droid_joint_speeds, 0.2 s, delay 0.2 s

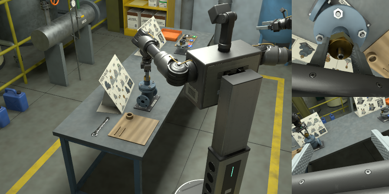R joints 91 125 -62 123 -35 38 -82, 334 -521 1393, 82 49 -29, 50 -87 -4, 110. L joints 100 7 -131 66 -56 25 -139, 636 162 1019, 0 0 -100, -93 36 0, 40. Torso joints 870. Base. Camera -1101 979 2118, 76 -35 -55, -42 -91 0

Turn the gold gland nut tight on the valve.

[0.00, 0.00, 0.00, -0.01, 0.00, 0.00, 0.00, 0.00, 0.00, -0.01, 0.00, -0.01, 0.00, 0.00, 0.00, 0.51, 0.000, 0.000, 0.000, 0.00]
